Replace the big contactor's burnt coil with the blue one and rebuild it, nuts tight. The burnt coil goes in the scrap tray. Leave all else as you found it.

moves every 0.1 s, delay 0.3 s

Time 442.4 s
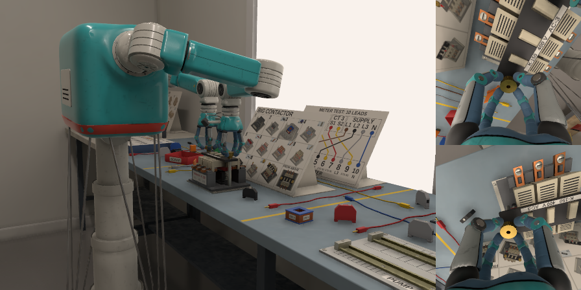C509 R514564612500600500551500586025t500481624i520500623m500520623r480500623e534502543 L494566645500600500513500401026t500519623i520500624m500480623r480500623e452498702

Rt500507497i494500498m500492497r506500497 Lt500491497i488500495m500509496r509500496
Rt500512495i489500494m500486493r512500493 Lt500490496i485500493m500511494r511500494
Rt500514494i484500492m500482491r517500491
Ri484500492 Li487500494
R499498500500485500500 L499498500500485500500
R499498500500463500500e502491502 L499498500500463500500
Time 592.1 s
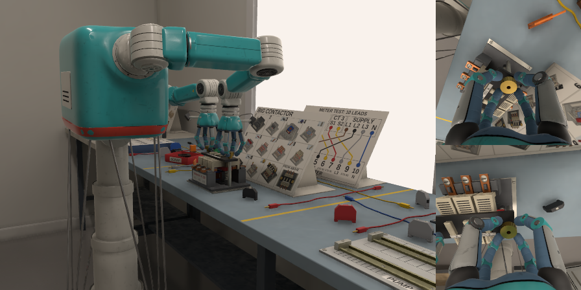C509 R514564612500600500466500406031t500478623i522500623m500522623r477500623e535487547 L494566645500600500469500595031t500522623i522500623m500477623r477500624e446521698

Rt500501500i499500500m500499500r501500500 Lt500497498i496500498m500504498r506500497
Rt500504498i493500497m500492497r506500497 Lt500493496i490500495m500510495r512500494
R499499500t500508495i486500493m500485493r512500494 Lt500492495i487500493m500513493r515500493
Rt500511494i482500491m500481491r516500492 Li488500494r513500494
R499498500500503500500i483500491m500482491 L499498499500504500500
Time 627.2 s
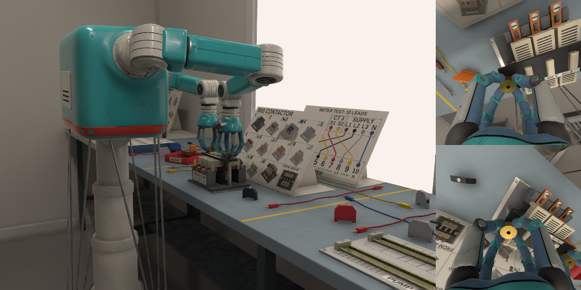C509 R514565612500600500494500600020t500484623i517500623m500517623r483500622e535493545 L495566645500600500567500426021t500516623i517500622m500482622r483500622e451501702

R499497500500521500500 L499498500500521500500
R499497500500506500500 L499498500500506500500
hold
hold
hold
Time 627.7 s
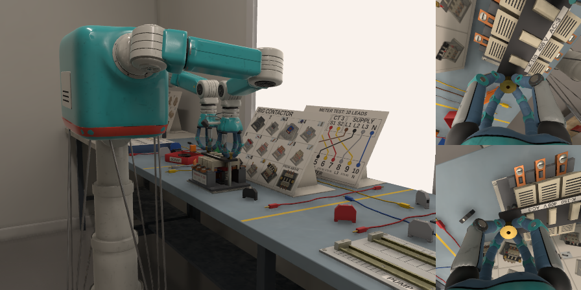C509 R514565612500600500551500586020t500484623i517500623m500517623r483500622e535495545 L494566645500600500513500401020t500516623i517500622m500483622r483500622e452498702

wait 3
Rt500508496i488500494m501488494r511500495 Lt500492496i489500494m500511495r510500495
Rt500499500i499500500m500499500r501500500 Lt500499500i499500500m500501500r501500500
Rt500498500i501500500m500501500r499500500 Lt500502500i501500500m500499500r499500500
Rt500498500i503500500m500503500r498500500 L498498500t500503500i503500500m500497500r497500500
Rt500497499i503500499m500504499r497500499 Lt500503500r497500500
R499499500 Lm500498500
Rt500498500i502500500m500502500 Lt500501500i501500500m500499500r499500500
Ri502500500m500502500r499500500
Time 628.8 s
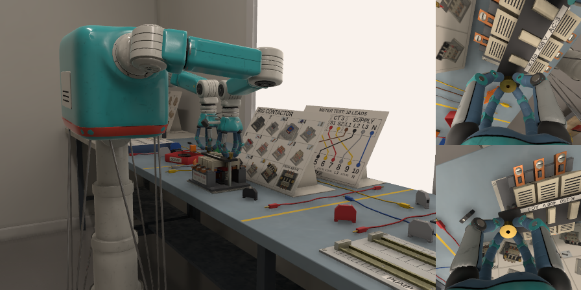C509 R514565612500600500551500586026t500480623i519500623m500519623r481500623e535494545 L494566645500600500513500401026t500519623i520500623m500480623r481500622e452498703

R499499499500490500500r499500501 L500498500500490500500
R499499499500471500500t500499500 L500498500500471500500t500501500i501500500m500499500
R500499499500458500500 L499499500500458500500r499500500
R500498499500454500500r499500500 L499499499500454500500t500502500i501500500
R499498500500454500500e500494502 L499499499500454500500i501500500m500499500
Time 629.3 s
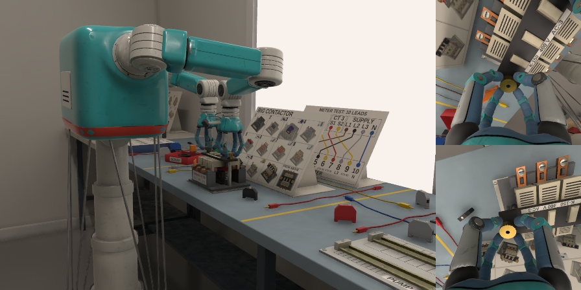C509 R514565612500600500533500594031t500478623i522500623m500523623r478500623e535494545 L494566645500600500532500405029t500521623i521500623m500479623r479500622e452499703

R499499500501454500500 L499498499500453499500
R499499500501453500500 L499499500500453499500r499500500
R499499499500453499500 L499499500500454500500
R500498500500464499500 L499499499499464500500
R499498500500483500500 L499498499500482500500
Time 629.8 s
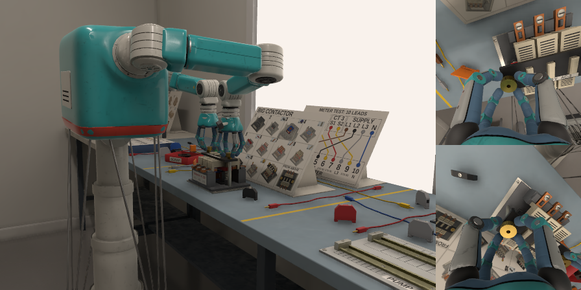C509 R514565612500600501450499586032t500477623i522500623m500523623r477500623e535492545 L494566645500600500593500464032t500523623i522500623m500478623r478500623e451504702

hold
hold
R500499499500500500500
hold
hold
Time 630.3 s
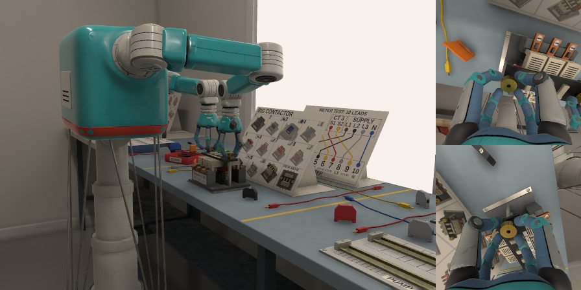C509 R514565612500600500424500565032t500477623i522500623m500523623r477500623e535491546 L494566645500600500600500496032t500523623i522500623m500478623r478500623e450505702

Rt500504500i496500500m500496500r505500500 Lt500495500i496500500m500504500r504500500
hold
Rt500504500m500496500r505500500 Lt500495500i496500500m500504500
Rt500504500i496500500m500495500r505500500 L499499500t500501500i495500500m500505500r504500501
Rt500504500i501500500m500500501r505500500 L499499500t500501499i498500500r504500500
Rt500501500i498500499m500498499r502500499 Lt500496499i497500499m500503499r503500499
R499499500t500506497i490500495m500490495r510500495 Lt500489496i488500494m500511494r511500494
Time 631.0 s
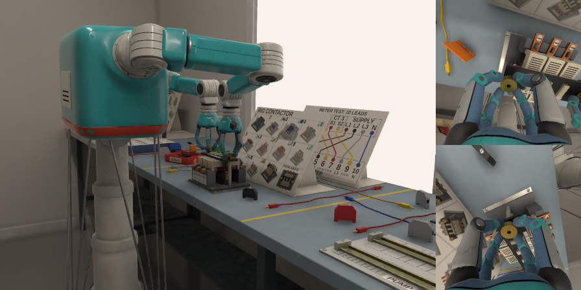C509 R514565612500600500424500565026t500481623i520500623m500520623r481500623e535491546 L494566645500600500600500496025t500519624i519500623m500481623r480500623e450505702

Rt500510494i482500492m500482491r517500491 Lt500486494i483500491m500516491r516500491
R499499500500510500500i483500492m500483492 L499499500500511499500
R499498500500529500500m500484492r515500492e500498501 L499499500500529500500m500516492r516500492
R498498500500542500500 L499499500500542500500t500486493i482500490m500518490r518500490
R499498499500546500500t500511495i483500492m500484492r517500491 L499499500500547500500t500484492i480500489m500519489r520500489
R499498499500547500500t500513494i481500490m500482491r519500490 L499499500501547500500i480500489m500520489
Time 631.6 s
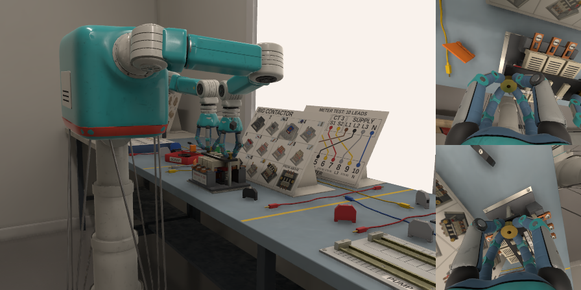C509 R514565612500600500433500574022t500483622i518500622m500518623r484500623e535491546 L494566645500600500599500484022t500518623i517500622m500483622r482500622e450504702

R499498499500547500500t500514493i479500489m500480489r521500488 L499498500501547500500
R499498499500547500500 L499499500501547500500t500484492m500520489
R498498500500548500500e500502499 L499499500501548501500
R498498500500537500500i478500488 L499499499500538501500
R499498500500519500500 L499499499500519500500
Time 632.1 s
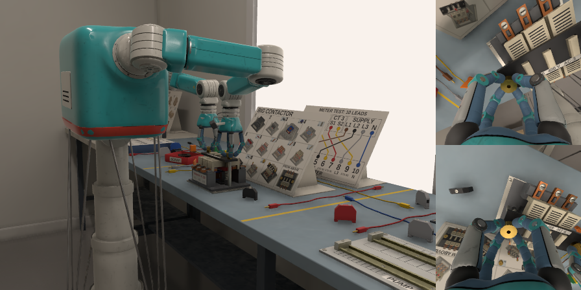C509 R514565612500600500502500600021t500483622i518500622m500518622r484500623e535493545 L494566645500600500560500420021t500518623i517500622m500484622r483500622e451501703

hold
hold
hold
hold
Lt500484491i481499490m499519489r521499489
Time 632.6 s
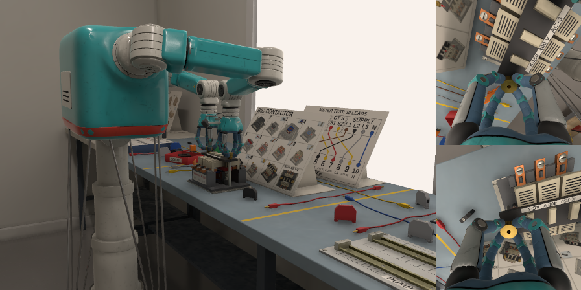C509 R514565612500600500550500586021t500483622i518500623m500517622r484500623e535494545 L495566645500600500514500401020t500518623i516500622m500484622r482500622e452498702

L498499499
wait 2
Rt500511495i484500492m501485493r516500492 Lt500488493i485499492m499515492r516499492
Rt500504499i494500498m500495498r506500498 Lt500496498i495500498m500506498r506500498
Rt500499500i501500500m500501500r499500500 Lt500501500i501500500m500499500r499500500
Rt500498500i502500500m500502500r498500500 Lt500502500i502500500m500498500r498500500
Rt500497500i503500500m500503500r497500500 Lt500503500i502500500m500497500r496500500
Rt500496499i504500499m500504499r496500499 Lt500504500i503500500m500496500r496500500
Rt500493500i506500500m500506500r492500500 Lt500506500i507500500m500493500r493500500
Rr493500500 Li507500500
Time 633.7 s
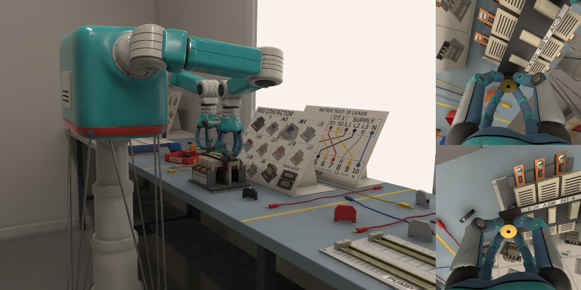C509 R514565612500600500551500586026t500480623i520500623m500520623r481500623e535494545 L494566645500600500513500401026t500520623i520500623m500481622r481500622e452498702

Rm500504501 Li505500500
hold
R499497499 L500497500t500501500
R499486499m500501500 L500486500m500499500
R499474497 L497474501
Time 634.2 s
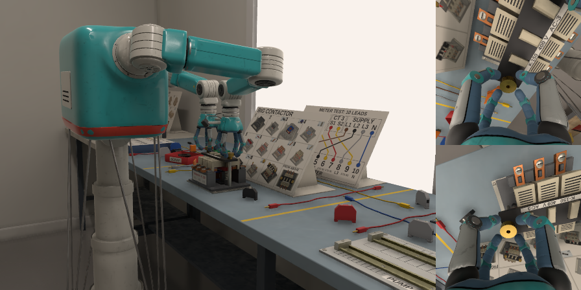C509 R514565612500600500552500586038t500473623i526500623m500525623r474500623e535494545 L494566645500600500513500401038t500526623i526500623m500475622r474500622e452498702

R501466483500499500500 L485466509500499500500
R503463466500498500500 L472464519500498500500
R504463455500498500500 L464463526500498500500
R504465452500498500500 L461465528500498500500
R503472460500498500500 L467472523
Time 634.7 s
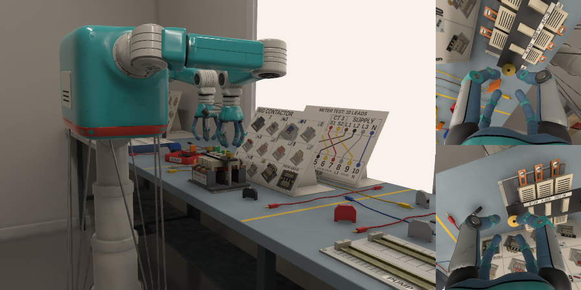C509 R514552605500600500550500586040t500473623i526500623m500526623r473500623e538486537 L489553649500600500514500401040t500527623i526500623m500474623r474500623e447490708

R502481472e499483473 L477481516500499500500
R502490486499499500500e499490487 L488490508
R500496496 L496496502
hold
hold
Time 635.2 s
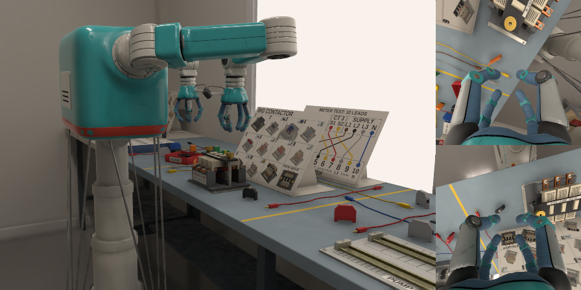C509 R516539587500600501548499588040t500473623i526500623m500526623r473500623e539477518 L474541660501600500517500401040t500527623i526500623m500474623r474500623e431481718

hold
hold
hold
hold
hold
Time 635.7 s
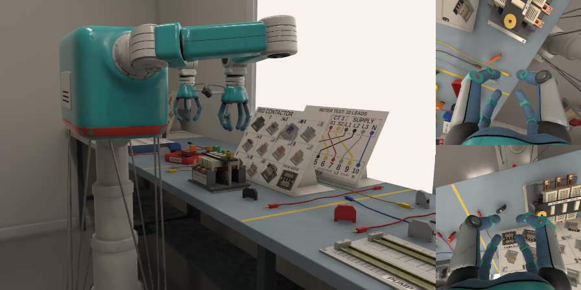C509 R516539587500600500547500588040t500473623i526500623m500526623r473500623e539477518 L474541660501600500517500401040t500527623i526500623m500474623r474500623e431481718

hold
hold
hold
hold
hold
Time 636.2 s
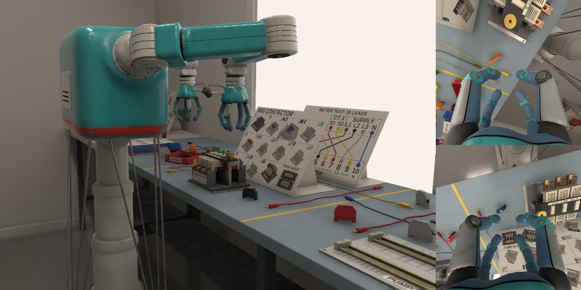C509 R516539587500600500547500588040t500473623i526500623m500526623r473500623e539477518 L474541660501600500517500401040t500527623i526500623m500474623r474500623e431481718

done
